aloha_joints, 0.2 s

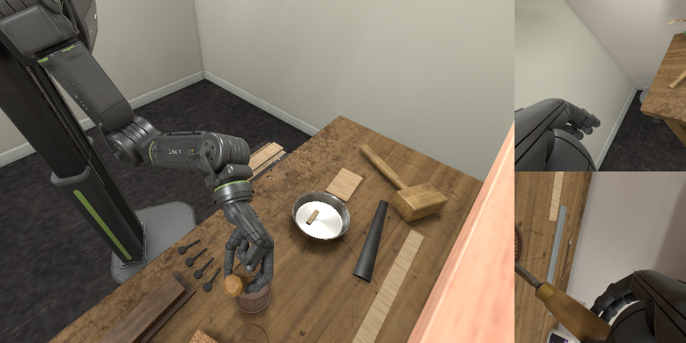R joints 16 12 48 97 -45 -63 -31, 321 -679 1114, -58 -63 -52, 75 -67 -1, 22, tips 14 23 104, 20 57 105, 6 58 105, -8 35 47, -19 35 42. L joints 155 12 -116 100 115 -68 77, 441 -25 1468, 0 0 -100, -100 0 0, 81, tips 13 10 103, 18 -89 104, 3 -90 105, -11 -90 102, -24 -88 86. Torso joints 939. Camera 298 -830 1518, 22 65 -73, 95 -31 1
[2.700, 0.218, -2.017, 1.750, 2.010, -1.195, 1.340, 1.00, 0.013, 0.010, 0.103, 0.018, -0.089, 0.104, 0.003, -0.090, 0.105, -0.011, -0.090, 0.102, -0.024, -0.088, 0.086, 0.276, 0.202, 0.846, 1.690, -0.781, -1.103, -0.539, 0.27, 0.014, 0.023, 0.104, 0.020, 0.057, 0.105, 0.006, 0.058, 0.105, -0.008, 0.035, 0.047, -0.019, 0.035, 0.042, 0.939]

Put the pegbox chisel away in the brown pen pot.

[2.700, 0.218, -2.017, 1.750, 2.011, -1.196, 1.339, 1.00, 0.013, 0.010, 0.103, 0.018, -0.089, 0.104, 0.003, -0.090, 0.105, -0.011, -0.090, 0.102, -0.024, -0.088, 0.086, 0.208, 0.205, 0.791, 1.602, -0.813, -1.065, -0.377, 0.09, 0.017, 0.053, 0.091, 0.018, 0.040, 0.100, 0.005, 0.043, 0.099, -0.008, 0.034, 0.047, -0.018, 0.035, 0.042, 0.938]
